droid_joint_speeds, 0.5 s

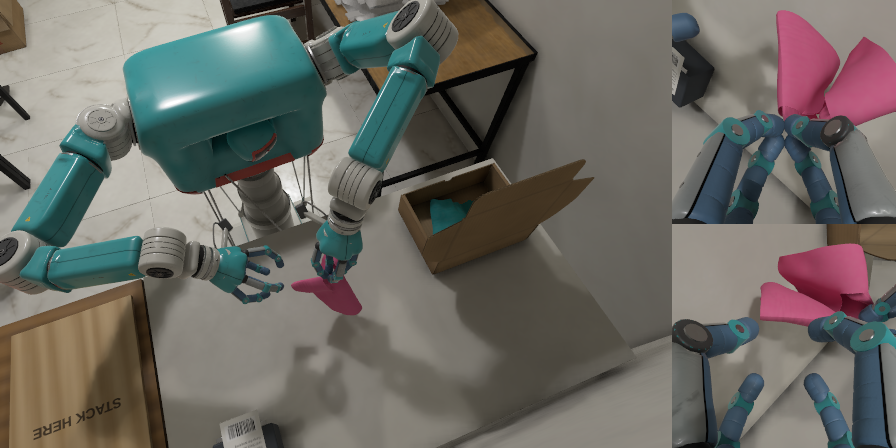R joints 79 55 -55 109 94 -56 44, 486 -53 200, 23 68 -69, 83 24 51, 50, tips 0 -32 122, 31 0 122, 0 31 122, -32 0 122. L joints 130 45 -115 90 134 -46 41, 529 57 219, 23 -34 -91, -95 14 -29, 5, tips 0 10 123, 9 0 123, 0 -9 123, -10 0 123. Torso joints 354. Base. Camera 811 -25 944, -46 16 -88, 39 92 -3

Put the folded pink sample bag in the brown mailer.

[0.09, -0.25, -0.19, -0.20, -0.08, -0.04, -0.04, 0.56, 0.000, -0.005, 0.001, 0.009, 0.000, 0.001, 0.000, 0.009, 0.002, -0.009, 0.000, 0.002, 0.00, 0.00, 0.00, 0.00, 0.00, 0.00, 0.00, 0.97, 0.000, 0.000, 0.000, 0.000, 0.000, 0.000, 0.000, 0.000, 0.000, 0.000, 0.000, 0.000, 0.001, 0.000, 0.000, 0.000]
